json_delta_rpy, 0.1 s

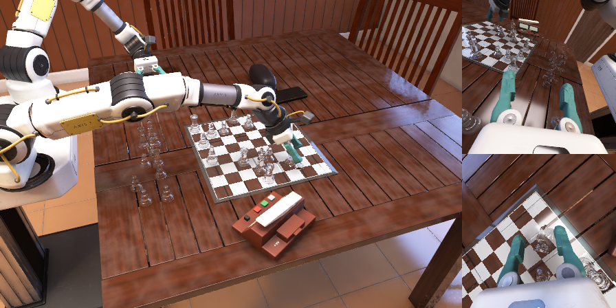R 733 -239 811, 51 -25 -83, -44 -90 0, 47. L 412 152 881, 14 -96 -24, -99 -16 5, 72. Camera 318 -922 1449, 24 73 -64, 95 -31 0

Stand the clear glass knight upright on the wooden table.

{"right": {"position": {"x": 0.5, "y": -1.0, "z": -6.9}, "rotation": {"roll": 0.3, "pitch": 0.8, "yaw": 0.0}}}
